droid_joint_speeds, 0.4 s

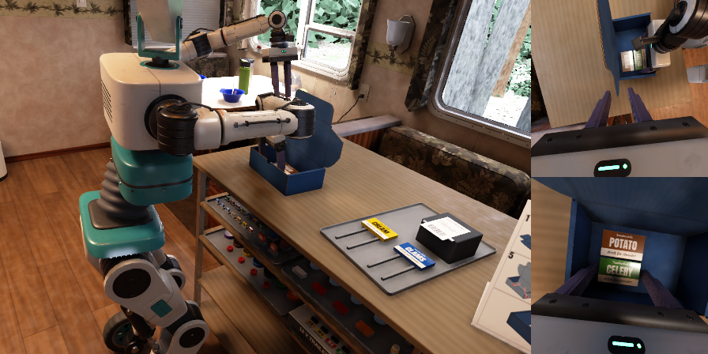R joints 91 2 -99 83 79 -78 79, 484 60 20, 22 2 -97, 8 -100 0, 106. L joints 104 34 -78 66 103 -101 -48, 568 194 254, 7 -25 -97, -99 -10 -5, 40. Torso joints 331. Base. Camera -179 -1020 628, 45 77 -45, 88 -46 11

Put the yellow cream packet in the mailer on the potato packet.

[0.07, 0.01, 0.07, 0.04, 0.06, -0.08, 0.00, 0.17, 0.00, 0.00, 0.00, 0.01, 0.00, 0.00, 0.00, 0.69, 0.001, 0.000, 0.000, 0.000]
